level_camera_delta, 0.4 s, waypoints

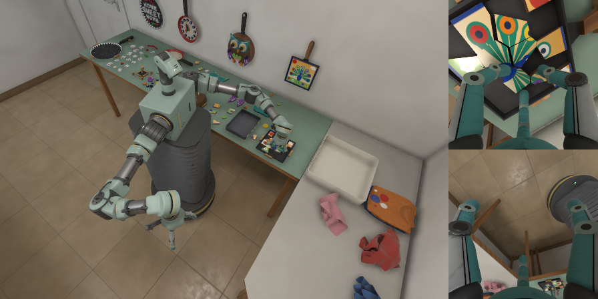R -152 924 288, 0 100 0, 2 0 100, 142, tips 0 -82 147, 71 41 147, -71 41 147. L 407 1096 859, 16 96 21, 52 -27 81, 52, tips 0 35 147, 29 -15 146, -31 -16 147. Base. Camera 1128, 4 80 60, 100 -5 0

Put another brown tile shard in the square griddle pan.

R500500500i500500500m500500500 L499470502500500500506t500502500i505495501m499498500
